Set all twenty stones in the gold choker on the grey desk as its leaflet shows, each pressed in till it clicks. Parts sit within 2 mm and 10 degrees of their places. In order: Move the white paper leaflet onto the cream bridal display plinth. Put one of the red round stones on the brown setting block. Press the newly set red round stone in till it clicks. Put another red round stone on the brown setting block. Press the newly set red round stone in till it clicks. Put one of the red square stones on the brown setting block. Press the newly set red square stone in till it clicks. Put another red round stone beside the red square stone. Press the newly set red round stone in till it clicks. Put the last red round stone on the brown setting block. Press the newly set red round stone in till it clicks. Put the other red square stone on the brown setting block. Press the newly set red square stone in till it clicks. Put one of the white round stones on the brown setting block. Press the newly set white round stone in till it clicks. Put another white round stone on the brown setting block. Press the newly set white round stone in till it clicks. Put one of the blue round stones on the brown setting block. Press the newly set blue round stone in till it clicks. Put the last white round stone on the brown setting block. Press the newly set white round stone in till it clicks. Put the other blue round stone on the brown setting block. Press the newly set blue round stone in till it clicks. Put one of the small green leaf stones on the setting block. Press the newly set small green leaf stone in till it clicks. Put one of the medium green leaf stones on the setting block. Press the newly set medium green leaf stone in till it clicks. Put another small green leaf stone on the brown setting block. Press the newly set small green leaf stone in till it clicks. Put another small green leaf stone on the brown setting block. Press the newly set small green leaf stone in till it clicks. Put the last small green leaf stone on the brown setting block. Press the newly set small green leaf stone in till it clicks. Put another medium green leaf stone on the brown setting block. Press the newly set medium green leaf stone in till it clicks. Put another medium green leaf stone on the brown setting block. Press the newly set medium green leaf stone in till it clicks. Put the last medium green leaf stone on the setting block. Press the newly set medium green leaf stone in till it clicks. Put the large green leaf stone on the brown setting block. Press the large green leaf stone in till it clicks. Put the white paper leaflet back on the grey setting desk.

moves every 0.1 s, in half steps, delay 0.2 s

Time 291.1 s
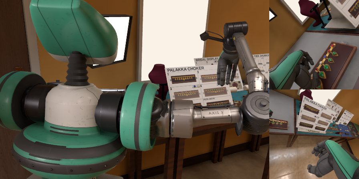C518 R593567484496598483522518596036t515521624i521572625m504572625r488573622l473575609e592565403 L507638541501600507498507400013t518473606i517434608m506457574r490460566l479461559e420589503

B500493507
B502494506
B506487513
B511477523
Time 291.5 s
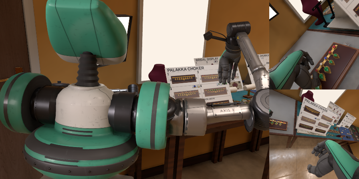C518 R596567488496598483519518597036t515521624i521572625m504572625r488573622l473575609e596565406 L507638542500600507502507400013t518473606i517434608m506457574r490460566l479461559e421589501

B516468532
B520460541
B525453549
B528448555
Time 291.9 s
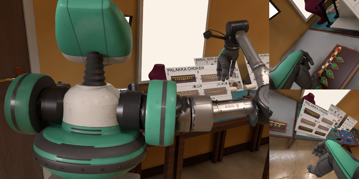C518 R600566501498598483511517598036t515521624i521572625m504572625r488573622l473575609e610565422 L508638547500600508509508401013t518473606i517434608m506457574r490460566l479461559e426589501

B530443560
B532439564
B534437566
B534437566
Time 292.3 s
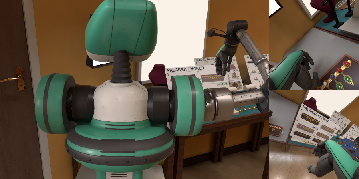C518 R606566529501598482495518598036t515521624i521572625m504572625r488573622l473575609e630565454 L508638560499600507525507404013t518473606i517434608m506457574r490460566l479461559e436589501

B533438565
B531441562
B529446557
B525451551
